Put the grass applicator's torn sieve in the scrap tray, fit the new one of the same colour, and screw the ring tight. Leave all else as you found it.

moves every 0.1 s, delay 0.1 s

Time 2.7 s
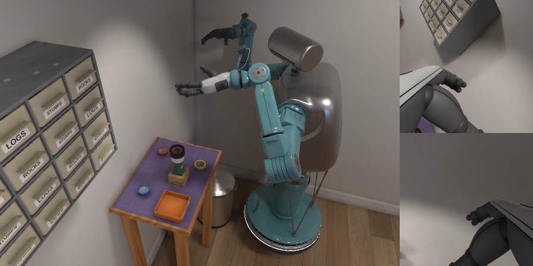C540 R519642592460517410409506541096t515488623i521606624m504606625e568706628 L493621469429515569566479572096t515512623i521394624m504394625e561659405

hold
R501497500e503496504 L501497500
R502489499e510488510 L502489499e506488498
R502480499500500501500e515479512 L503480499e511477497
R502474500e516473512 L503474499500500501500e515469497
R501473500e514470511 L501474500e516465498
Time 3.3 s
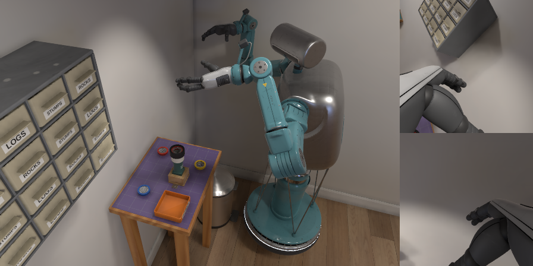C540 R519634592460517410409505541096t515488623i521606624m504606625e573698633 L494613469429514569566479572096t515512623i521394624m504394625e566650405

R499477501e513473509 L499477501e514468498
R499481501e513477507 L498480501e511471499
R498486501e514480506 L498485500e509475498
R498492501500500499500e515486506 L498492500500500499500e506483498
Re510494505 L498498501e502492499
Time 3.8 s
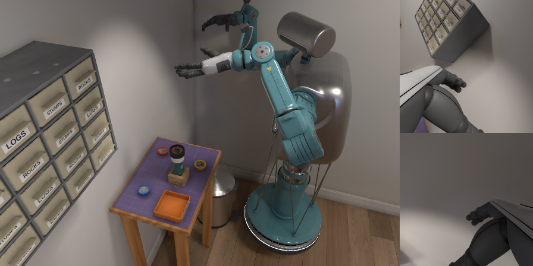C540 R518625590461517409409506540096t515488623i521606624m504606625e580686636 L493604468429515569566478572096t515512623i521394624m504394625e572636404

R502500504 Le500498500
hold
hold
hold
B500502500
B500507501
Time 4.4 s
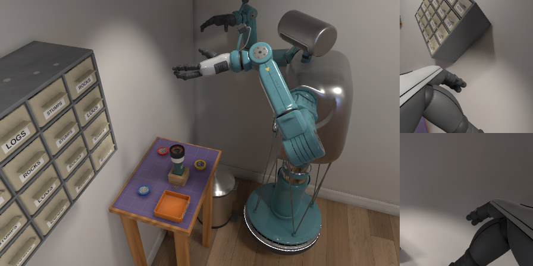C540 R518625590461517409409506540096t515488623i521606624m504606625e580686636 L492604467429515569566478572096t515512623i521394624m504394625e571635403

B501515502
L502499501 B502523504
B502531507
B502538509
B503544509
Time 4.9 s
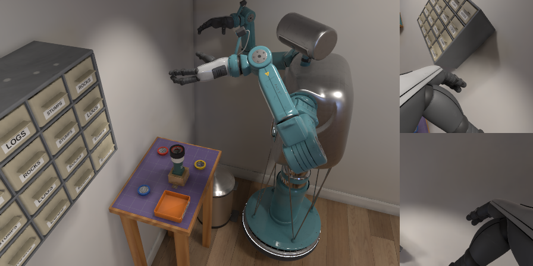C540 R511625575462517409408506539096t515488623i521606624m504606625e574686623 L488604451428515568565479573096t515512623i521394624m504394625e568635390

B503549510
B503554511
B504559511
B504563511
B504566512
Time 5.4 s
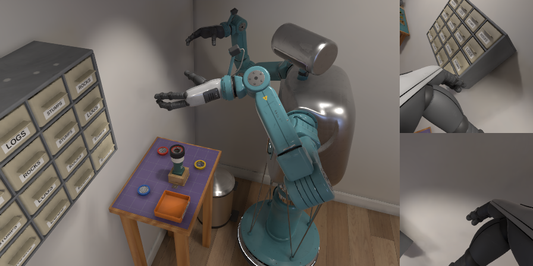C540 R497625540466517407407506535096t515488623i521606624m504606625e558686592 L480604416425515565561479576096t515512623i521394624m504394625e562635359

B504568513
B504569514
B504570514
B504570513
B504569513
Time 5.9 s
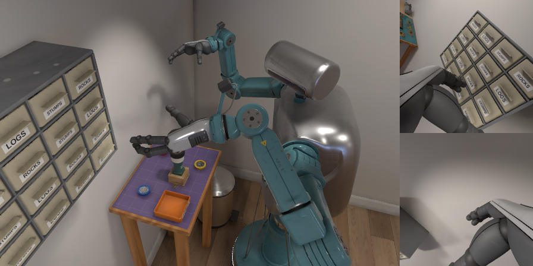C540 R482625497471517406405506530096t515488623i521606624m504606625e541686553 L471604372422515561557478579096t515512623i521394624m504394625e557635320

B504567513
B504565512
B503561511
B503557511
B503553510
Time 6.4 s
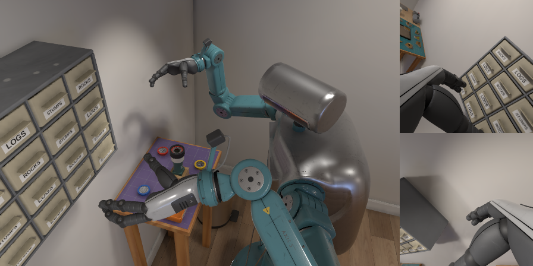C540 R471625458475517405404506526096t515488623i521606624m504606625e527686516 L466604333419515557554478581096t515512623i521394624m504394625e554636284

B503547509
B503541508
B502535507
B502528505
B502521503
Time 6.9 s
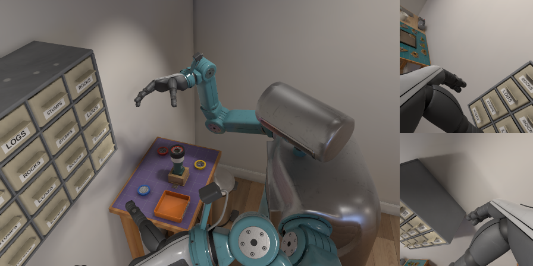C540 R466625437478517404403506524096t515488623i521606624m504606625e519686493 L464604311418515555552478583096t515512623i521394624m504394625e553636262

B501513502
B500506501
hold
hold
hold
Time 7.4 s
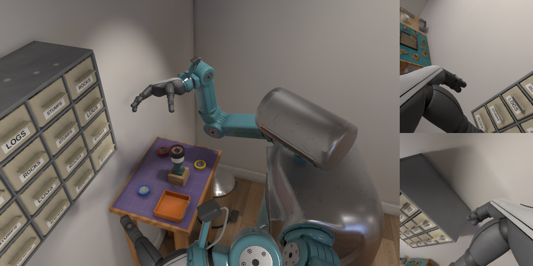C540 R465625434478517404403506523096t515488623i521606624m504606625e518686489 L463604308418515555552479583096t515512623i521394624m504394625e552636258

hold
hold
hold
R503508506505505499500t500501501i500499501m500498500
R506518512512510497500t500507501i500493501m500493500
R510530517520517493500t500511501i500493501m500488500
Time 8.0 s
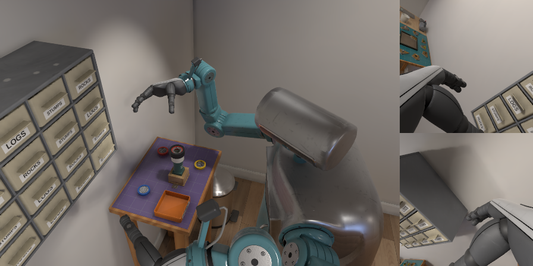C540 R466631437469529409406506534094t515492624i521601625m504602625e520685492 L463604308418515555552479583096t515512623i521394624m504394625e552636258

R512539519526524489500t500508501i500493501m500495500
R512541519530528485500t500505500i500495500m500495500e512458532
R510538518530528481500t500504501m500499500e509439530
R507532518524525481500t500513501i500492501m500495500e503442515
R505525514519521482500t500503500i500499500m500499500e500446505
